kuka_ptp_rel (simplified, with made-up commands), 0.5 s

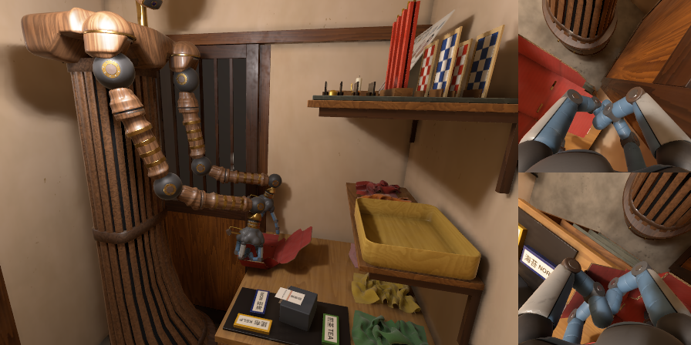R joints -32 14 -9 62 -11 -93 -35, 477 -10 872, -8 -36 -93, 21 90 -37, 125, tips 0 -4 96, 6 5 110, -1 141 160, -14 3 113. L joints 7 2 13 81 -5 -104 -30, 420 385 904, -35 -6 -94, -93 17 33, 110, tips 0 -11 133, -5 -4 147, 0 -140 160, -4 0 167. Torso joints 725. Base. Camera 815 -1073 1624, -25 93 -26, 97 26 2

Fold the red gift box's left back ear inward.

R: PTP_REL {A1 -0.05, A2 -0.29, A3 -0.04, A4 0.54, A5 -0.06, A6 -0.20, A7 0.10}
R: GRIP(128.8)
R: SET_middle({middle_x 2.0, middle_y -0.7, middle_z 1.4})
L: PTP_REL {A1 0.46, A2 11.45, A3 0.04, A4 -17.66, A5 -1.48, A6 3.38, A7 1.85}
L: GRIP(130.5)
